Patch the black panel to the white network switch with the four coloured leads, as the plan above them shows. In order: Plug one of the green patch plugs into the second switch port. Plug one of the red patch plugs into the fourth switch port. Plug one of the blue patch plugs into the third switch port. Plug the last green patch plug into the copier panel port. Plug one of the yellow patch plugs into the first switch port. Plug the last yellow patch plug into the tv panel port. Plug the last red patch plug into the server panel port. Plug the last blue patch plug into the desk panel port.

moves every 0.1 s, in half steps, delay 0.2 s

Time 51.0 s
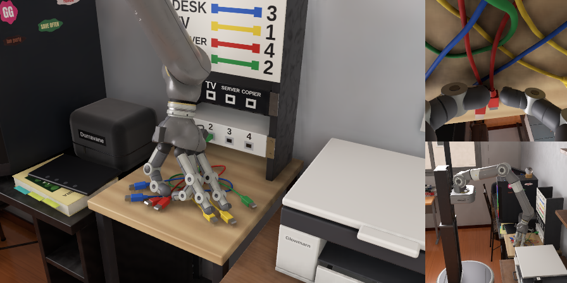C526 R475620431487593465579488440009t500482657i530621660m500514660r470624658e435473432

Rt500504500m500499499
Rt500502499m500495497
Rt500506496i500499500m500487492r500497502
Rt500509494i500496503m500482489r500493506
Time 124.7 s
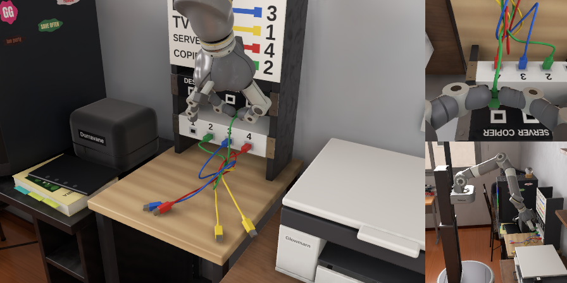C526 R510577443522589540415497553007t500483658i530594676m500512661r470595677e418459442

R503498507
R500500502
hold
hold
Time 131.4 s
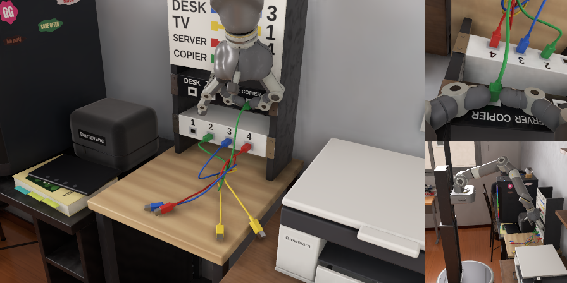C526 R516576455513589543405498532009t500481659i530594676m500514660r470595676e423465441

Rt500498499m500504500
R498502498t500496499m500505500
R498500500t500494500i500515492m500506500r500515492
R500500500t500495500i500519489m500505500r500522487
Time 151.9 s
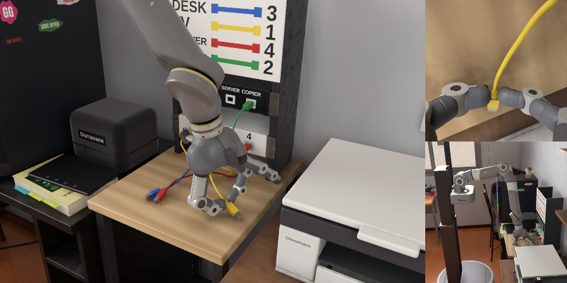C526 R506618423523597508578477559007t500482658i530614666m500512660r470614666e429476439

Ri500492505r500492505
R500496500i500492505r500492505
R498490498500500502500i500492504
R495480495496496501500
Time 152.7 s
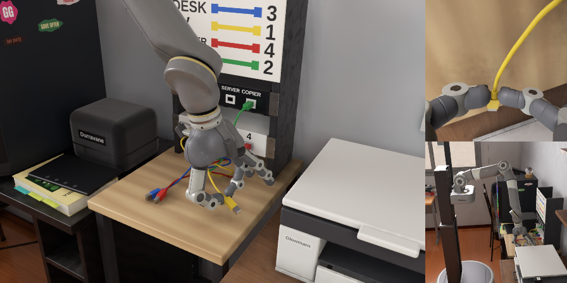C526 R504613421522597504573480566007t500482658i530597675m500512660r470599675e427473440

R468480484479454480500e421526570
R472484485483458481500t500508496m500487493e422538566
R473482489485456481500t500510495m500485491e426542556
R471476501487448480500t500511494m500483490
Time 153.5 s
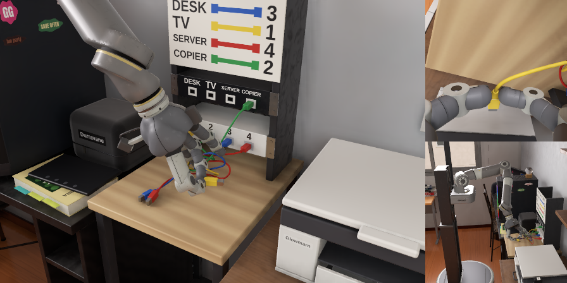C526 R492601419548588507502491600007t500483658i530594676m500513661r470599675e398481462

R483446588498416502500e499474496
R474436593497414506500e499458492
R466430592497416508500t500513492m500479487r500507496e502454488
R467440588497424508500r500516493
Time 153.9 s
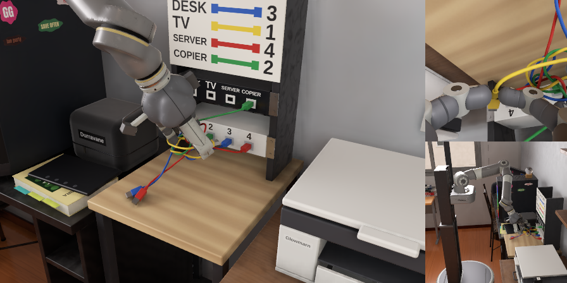C526 R491589436540586530449494586006t500483658i530590678m500513661r470585681e393480464

R472458584495438505500
R481480578497456506500
R489498567499470506500t500516490m500476486
R491506553
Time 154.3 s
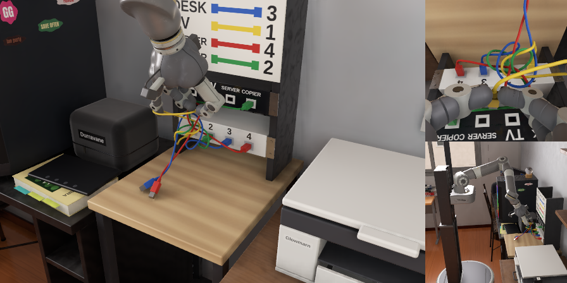C526 R489576451524588541419495558003t500485660i530590678m500511661r470540686e392472462

R486508544
hold
R479506531
hold
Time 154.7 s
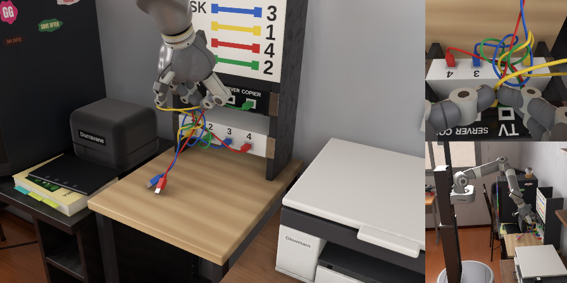C526 R492576456521589541417494555001t500487658i530591678m500511662r470533685e394472461

hold
hold
R497500504
R506500491
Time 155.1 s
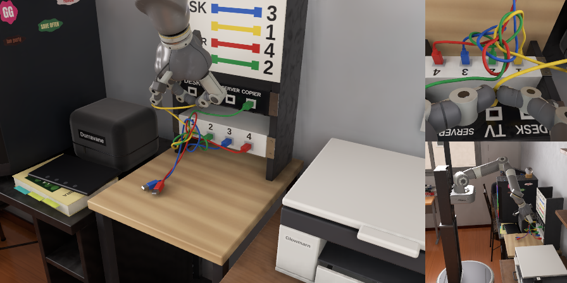C526 R488577461518589543414493551000t500487658i530591677m500511662r470585680e393472462

R506500491e506504499
Rt500518490m500474483
R498500502t500518490i500502499
Rt500515492i500501500m500480488r500499500
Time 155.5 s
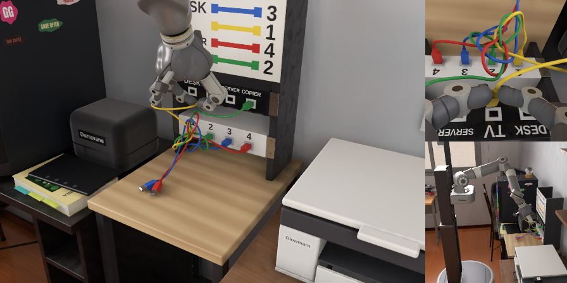C526 R489577460517589543413493549005t500483660i530592677m500512663r470594676e394473462

R500500502t500512493m500483490
Ri500502499
R498500502r500501500
hold
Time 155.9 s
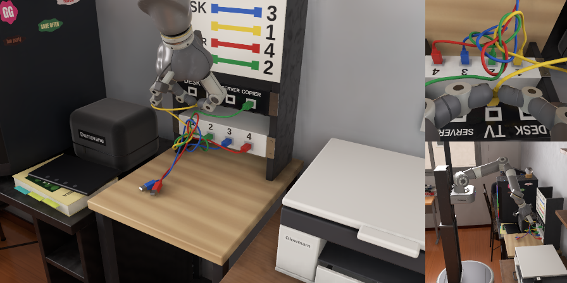C526 R489577460517589543413493549005t500484661i530592678m500512664r470593677e394473462

hold
hold
R502498502504498503500
R504496503509494508500
R504496503510492510500i500503499
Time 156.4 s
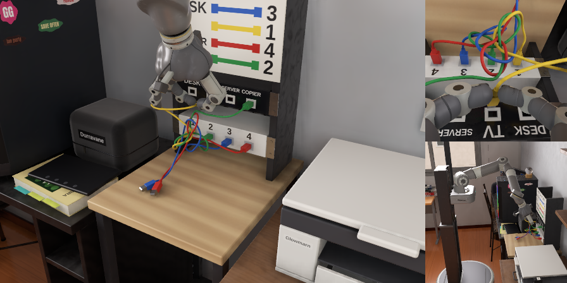C526 R489577460517589543413492549005t500484661i530592677m500512664r470594676e394473462

R504496503510492510500
R504496503510492510500t500514492m500480488
R504496503511492508500t500515491m500478486
R502498500507494505500t500516490m500477485
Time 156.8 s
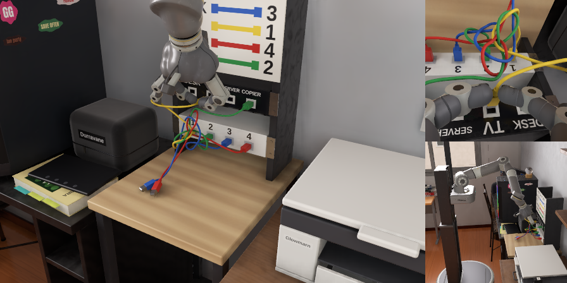C526 R490576461508586551411483543005t500484661i530592677m500512664r470594677e401471458

Rt500517489m500475483
Rt500518488m500473482
hold
hold
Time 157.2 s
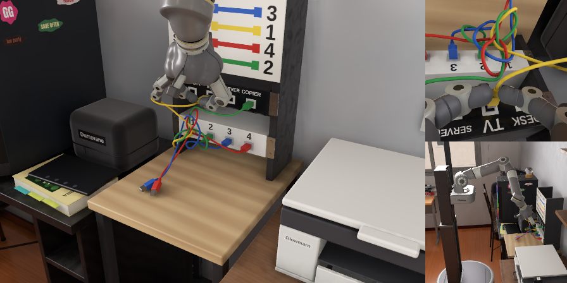C526 R490576461504584554411479539005t500484661i530592677m500512664r470594677e407470455

R503498505500502500500
R505498509498504500500
R505498509
R505498507
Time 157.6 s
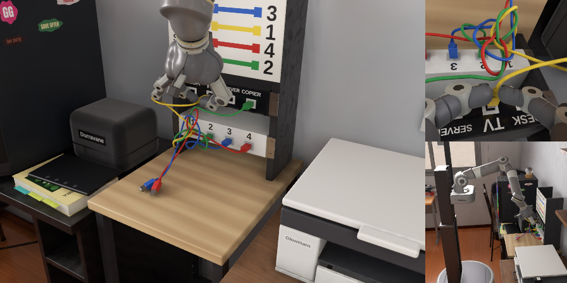C526 R490576462505584554411479540005t500484661i530592677m500512664r470594677e406470455

R505500505
R503500505
R503500507
R505498507500498500500
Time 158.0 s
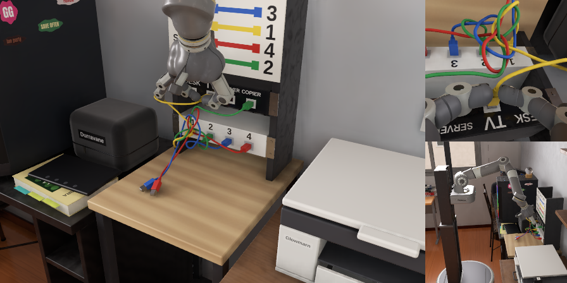C526 R491576463505584553411479541005t500484661i530592677m500512664r470594677e406470455

R505500507500496502500
R505500509500494500500
R504500511500494500500
R504498511502494500500
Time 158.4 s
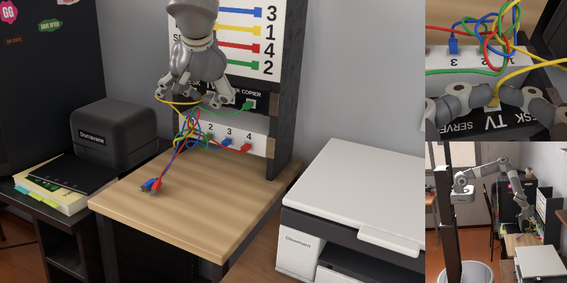C526 R492576464503585553410479539005t500484661i530592677m500512664r470594677e407470455

R506498515
R507500517
R507500519e497510506
R507500519
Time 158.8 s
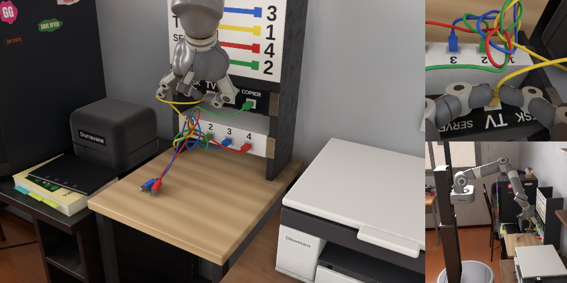C526 R493576465502585553409479536005t500485661i530592677m500513665r470594677e408471454

R507500519
R508500522
hold
hold
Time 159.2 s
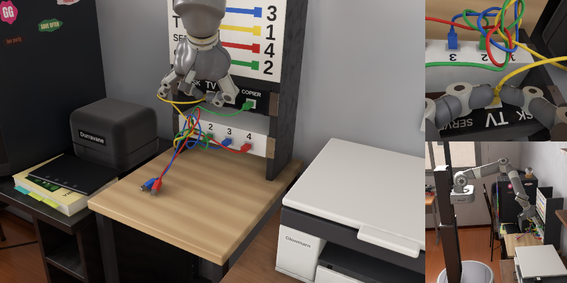C526 R493576466501585553409479536005t500485660i530592677m500514665r470594677e408472455

R506498515
R501498508
R498498502
R494500499t500516491r500501500
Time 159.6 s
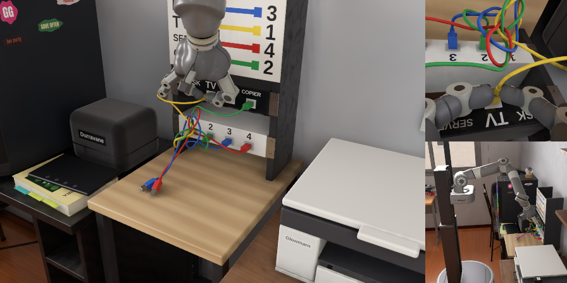C526 R493576466502584554409479536005t500485660i530592677m500513665r470594677e408472455

R494500499t500511493i500510495m500479485r500508496
R494500499t500502496i500517491m500493491r500518490
Rt500496498i500523487m500503495r500521488
Rt500496498i500521487m500504495r500519487
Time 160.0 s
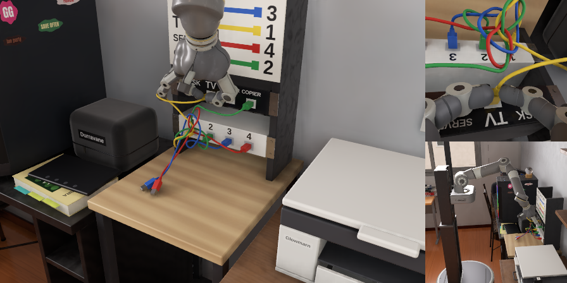C526 R493576466502584554409479536005t500485660i530596676m500513665r470599674e408471455

Rt500496499i500521485m500505497r500514489
Ri500524481
Rt500499500i500526478m500501500
Ri500525477
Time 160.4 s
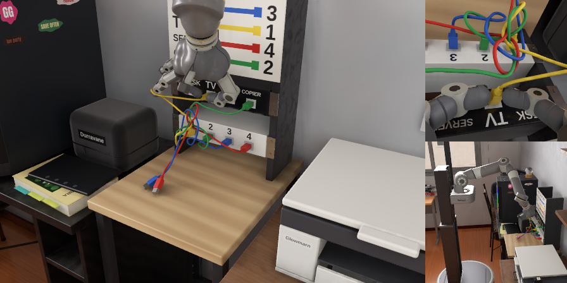C526 R493576465502584554409479536013t500481658i530610668m500517659r470622659e408471455

R490496498498500500500i500523477m500499501
R489490494i500523477
R490480490498500498500i500522476
R489470484497498495500i500522476
